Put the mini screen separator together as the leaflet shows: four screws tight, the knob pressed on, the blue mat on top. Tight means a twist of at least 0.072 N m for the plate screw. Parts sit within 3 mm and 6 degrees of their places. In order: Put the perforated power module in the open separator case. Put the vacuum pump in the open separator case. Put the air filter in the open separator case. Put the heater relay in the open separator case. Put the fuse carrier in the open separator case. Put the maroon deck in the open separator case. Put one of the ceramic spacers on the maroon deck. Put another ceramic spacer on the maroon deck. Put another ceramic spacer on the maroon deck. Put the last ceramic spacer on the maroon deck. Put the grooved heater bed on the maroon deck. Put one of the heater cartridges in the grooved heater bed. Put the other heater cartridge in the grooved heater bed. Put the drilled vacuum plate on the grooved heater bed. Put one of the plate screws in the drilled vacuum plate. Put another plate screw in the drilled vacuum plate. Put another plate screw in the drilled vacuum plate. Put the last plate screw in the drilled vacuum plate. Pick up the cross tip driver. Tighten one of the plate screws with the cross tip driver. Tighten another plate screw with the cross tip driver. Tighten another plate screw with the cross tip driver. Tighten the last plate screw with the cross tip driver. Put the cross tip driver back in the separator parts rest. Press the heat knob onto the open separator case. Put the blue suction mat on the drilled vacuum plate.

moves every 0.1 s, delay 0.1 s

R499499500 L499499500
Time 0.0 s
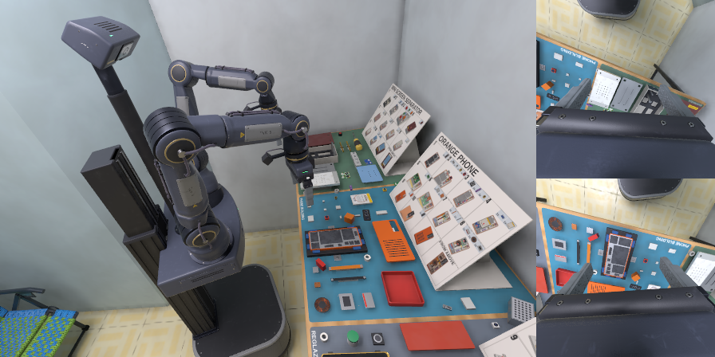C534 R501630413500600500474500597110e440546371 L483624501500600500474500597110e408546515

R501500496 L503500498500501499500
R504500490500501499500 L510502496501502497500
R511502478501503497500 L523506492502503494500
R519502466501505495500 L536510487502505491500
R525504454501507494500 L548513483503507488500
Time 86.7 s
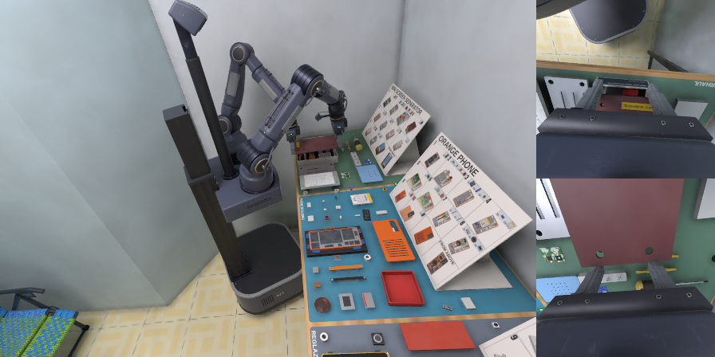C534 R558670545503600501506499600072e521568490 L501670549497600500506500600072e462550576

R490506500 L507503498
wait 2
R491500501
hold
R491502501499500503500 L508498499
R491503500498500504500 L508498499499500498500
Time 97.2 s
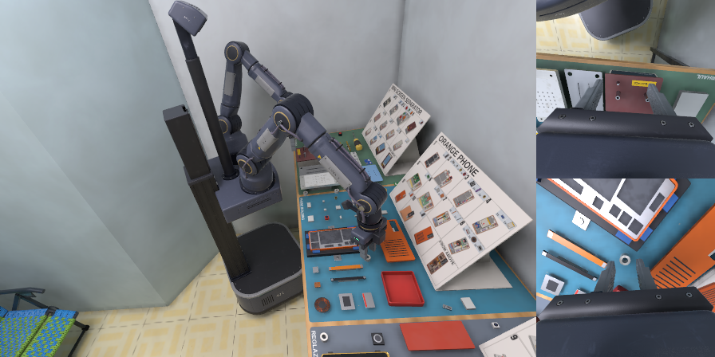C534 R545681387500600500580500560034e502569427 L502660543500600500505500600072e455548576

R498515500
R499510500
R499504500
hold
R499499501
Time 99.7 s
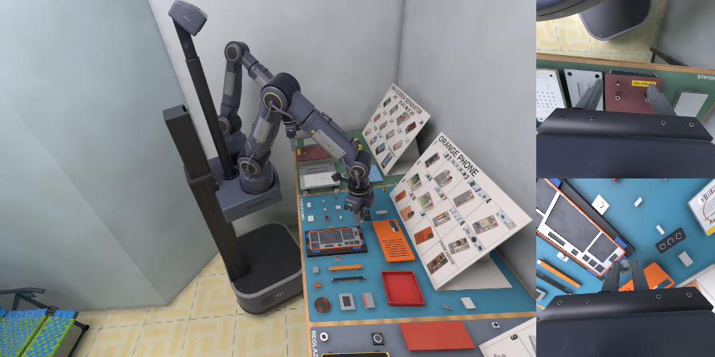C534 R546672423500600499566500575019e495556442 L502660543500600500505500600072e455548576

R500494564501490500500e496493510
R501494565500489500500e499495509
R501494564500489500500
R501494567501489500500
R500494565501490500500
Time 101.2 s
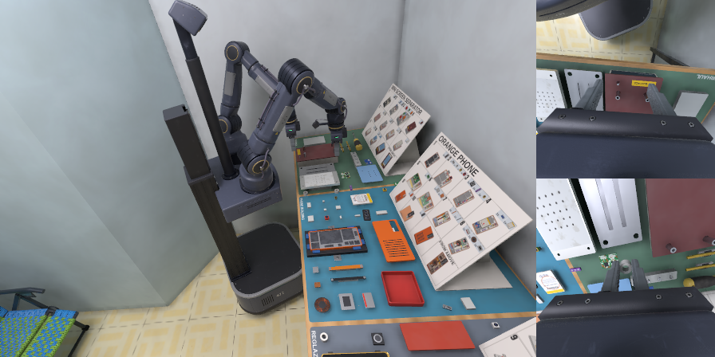C534 R550664523500600499514501599019e512559475 L502660544500600500505500600072e455547576

R500496538501494500500e511511520
R500498524501496500500
R499499511
R499499504
hold
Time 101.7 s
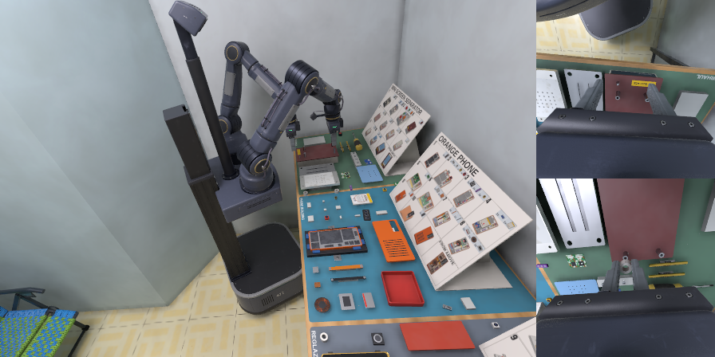C534 R551663538500600500506500600019e516562482 L502660544500600500505500600072e455548576

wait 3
R499499499
hold
R499499499
hold
hold
R499502500
R499505500
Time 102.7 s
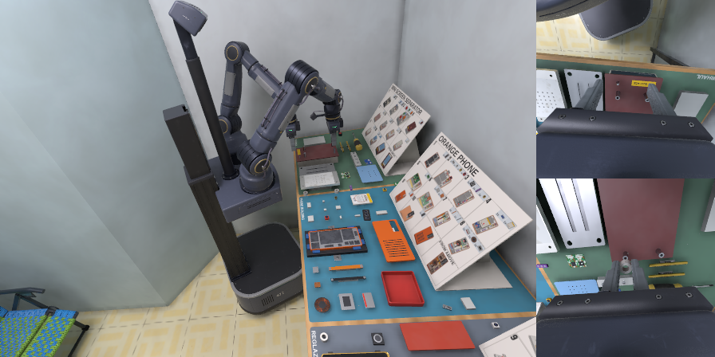C534 R551663537500600500506500600019e516562481 L502660544500600500505500600072e455548576

R499510499
R499513499
R499512500
R499508500
R499503500
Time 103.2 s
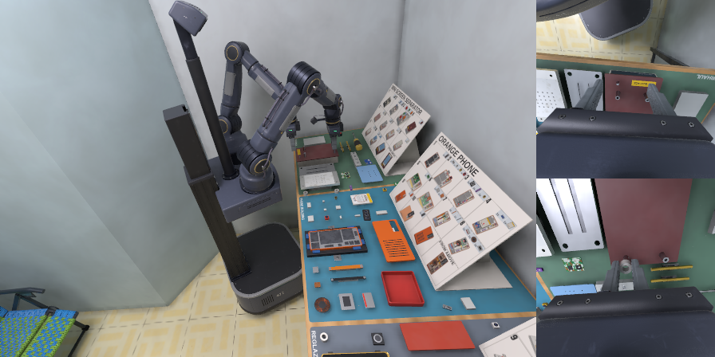C534 R551669537500600500506500600019e518564483 L502660544500600500505500600072e455548576

hold
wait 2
R499501500
R499504500
R499505500
R499505500
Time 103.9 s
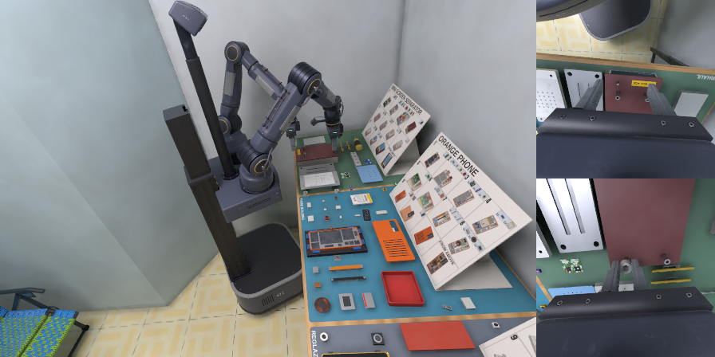C534 R551670537500600500506500600019e518564484 L502660544500600500505500600072e455548576

R499504500
R499504500
R499504500
R499505499
R499505499
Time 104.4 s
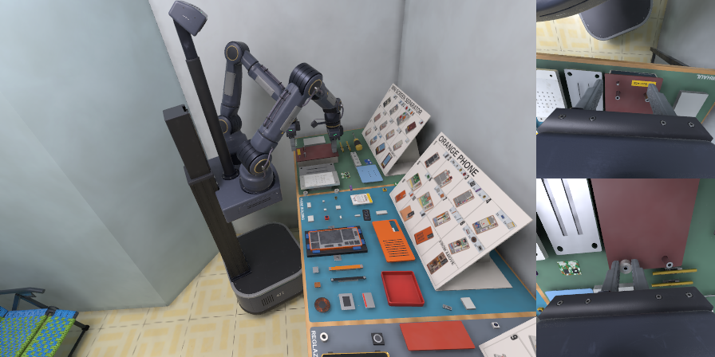C534 R551673537500600500506500600019e519565484 L502660544500600500505500600072e455548576

R499505500
R499504500
R499504500
hold
hold
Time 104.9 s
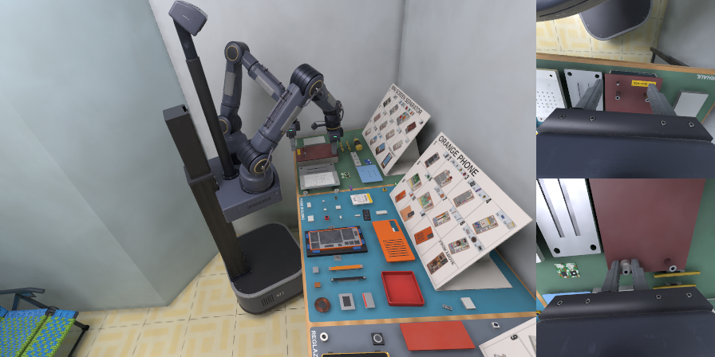C534 R551675537500600500506500600019e520566485 L502660544500600500505500600072e455548576

R499499500
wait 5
R499499500500500500510
R499499500500500499507
hold
hold
hold
hold
R499496500
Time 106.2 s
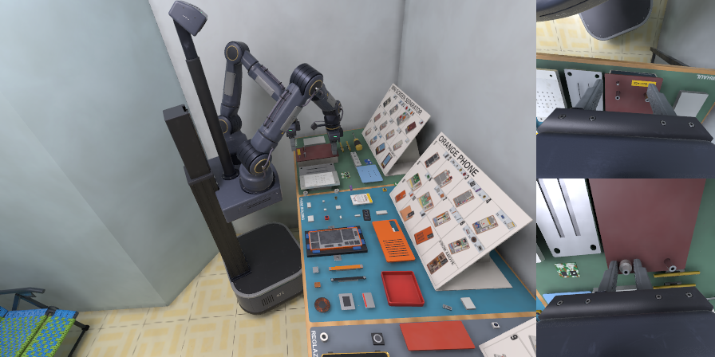C534 R551675537501600500506500600026e520566485 L502660544500600500505500600072e455548576

R499490500
R499480499
R499469497
R497467489
R493477476
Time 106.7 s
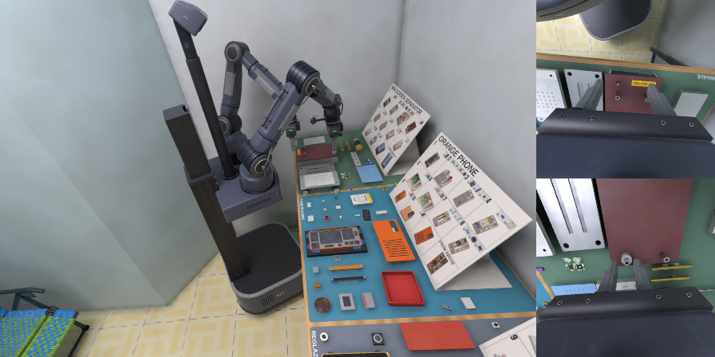C534 R550664536501600501506499600026e515561481 L502660544500600500505500600072e455548576

R490489461
R487495448
R485499439
R484500436499500501500
R484500439
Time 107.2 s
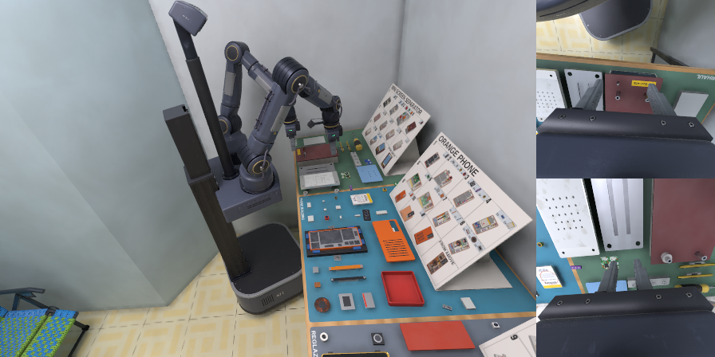C534 R544662512501600501506499600026e506555467 L502660543500600500505500600072e455548576

R485499443
R487500452
R492499467
R495500482
R497499493
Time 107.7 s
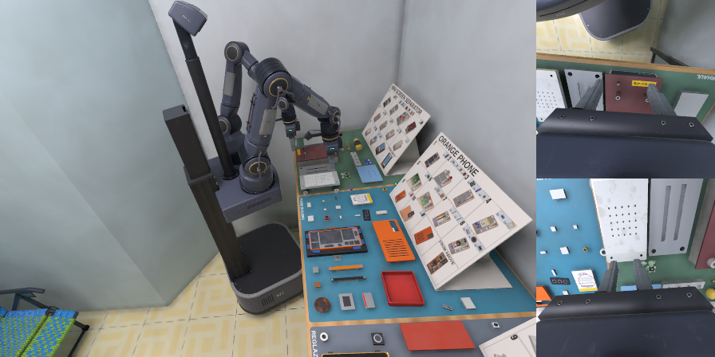C534 R538662488500600500506500600026e491550454 L502660543500600500505500600072e455548576

R499499499
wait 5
R499499501
hold
hold
hold
B499498500
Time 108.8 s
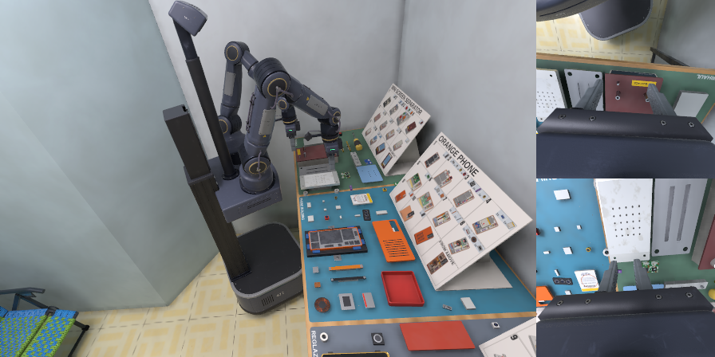C534 R538662488500600500506500600026e491550454 L502660543500600500505500600072e455548576

B496490500
B490478501
B485465502
B480455502
B476446502
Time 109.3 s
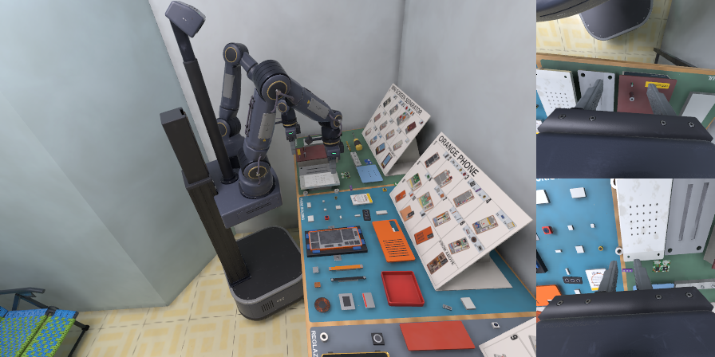C534 R537661475500600499505501600026e491550440 L501660530500600499505501600072e454548562

B474442502
B474439502
B474440502
B476445502
B479451502
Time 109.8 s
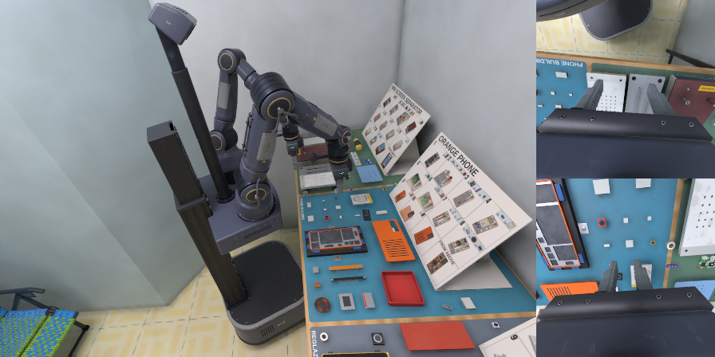C534 R537662442500600500504500600026e491550407 L500660497500600500504500600072e453548529

B483462502
B488473501
B494486500
hold
hold
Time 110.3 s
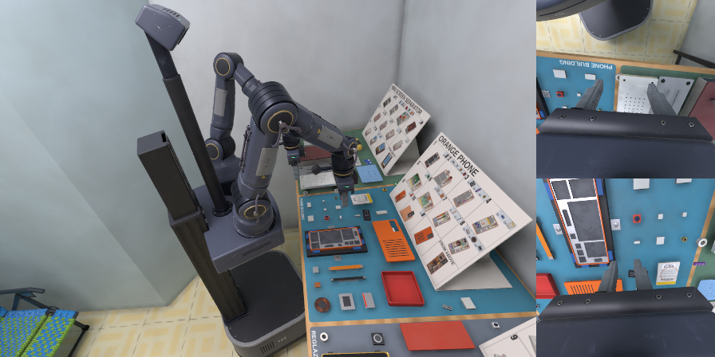C534 R537661429500600500504500600026e490550394 L500660484500600500504500600072e452548516

hold
hold
hold
hold
hold
R501500493500500500508 L503500499500495500462
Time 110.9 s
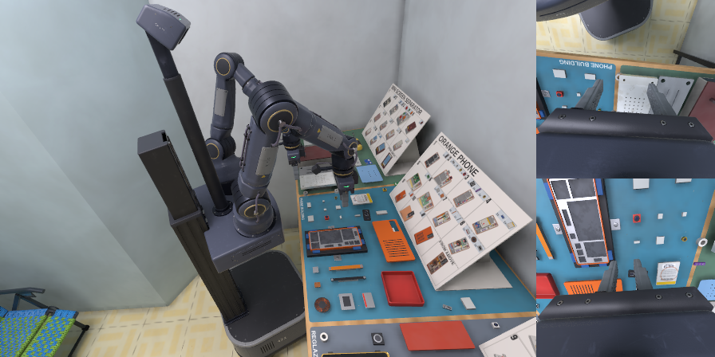C534 R537662429500600500504500600026e490550394 L500660484500600500504500600072e453548516

R504501483 L508501498500489500500
R510502466 L517503496500480500500
R514503453 L525505495500472500500
R516505442 L532506493500465500500
R516505437 L534507492500461500500
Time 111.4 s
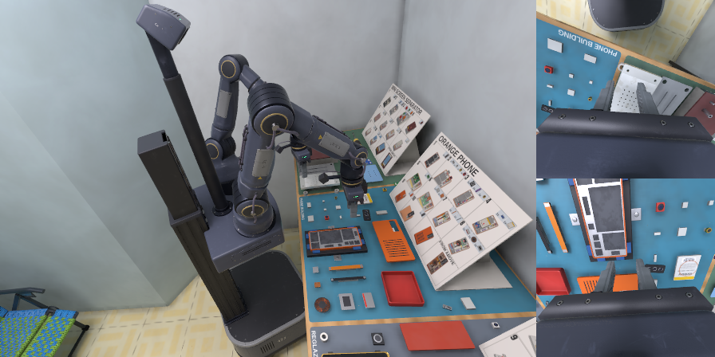C534 R542663410500600500504500600034e489550390 L510662482499600500465500594034e460551510

R513505435 L535507492500460499500
R509506434 L535507493500459499500
R502507433 L536506493500459499500
R496507434 L535507493500459499500
R487507436 L534509493500461500500
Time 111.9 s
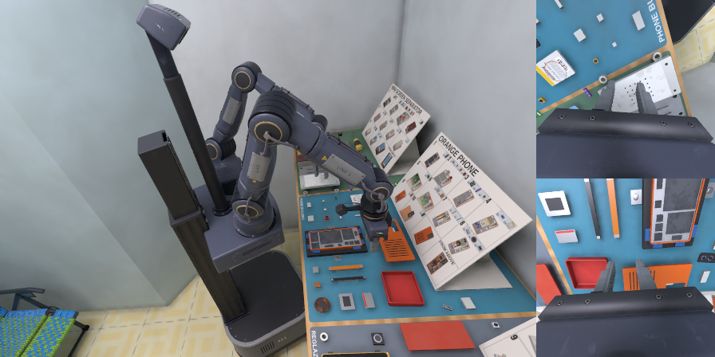C534 R545667377500600500504500600034e490553385 L529666477500600500412500547034e471558497

R478507437499501499500 L533512494500462500500
R467507443 L524518495500472499500
R458507449 L514524497500483499500
R450508456500500500500 L505523499500493499500
R446508461 L501518501
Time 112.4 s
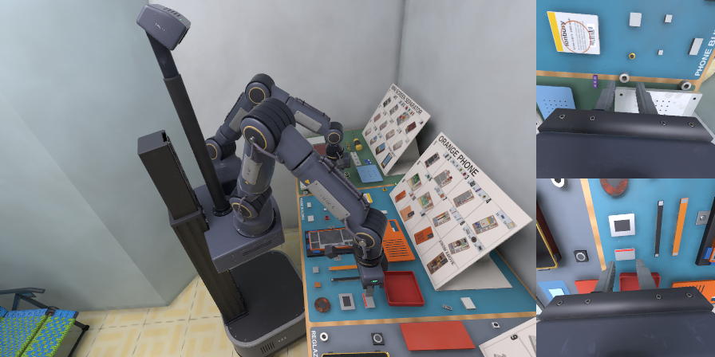C534 R527671348500600500505500600034e485554380 L540676475500600500400500506034e480569488

R444507464 L498510501
R444507466 L498504501500500500500
R450511470
R461513477
R477511487
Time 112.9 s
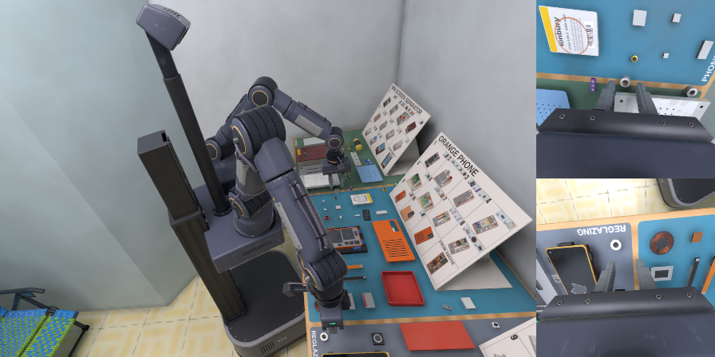C534 R501677332500600501505499600034e482555375 L540679475500600500400500505034e481570488

R490507495
hold
R499500500
hold
hold
L499503500
